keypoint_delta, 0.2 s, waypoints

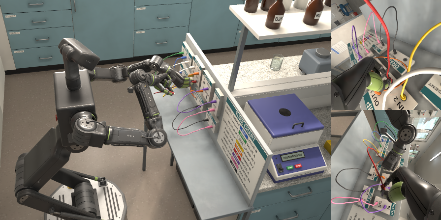R 105 1097 1402, 78 60 -16, 19 2 98, 2, tips 15 35 124, 16 58 125, 7 45 63, -10 43 56, -22 41 51. L 223 1156 1574, 90 25 35, -27 -31 91, 0, tips 16 -37 124, 17 -54 125, 6 -44 70, -10 -40 62, -21 -40 56. Base. Camera 1373, 5 66 75, 100 -7 0

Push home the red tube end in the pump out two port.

R501501500501500505500499496t501512496i502487496r500500500l500500501 L505501503500499501500499501t500495499i501505498m500500497r500500499l500500499
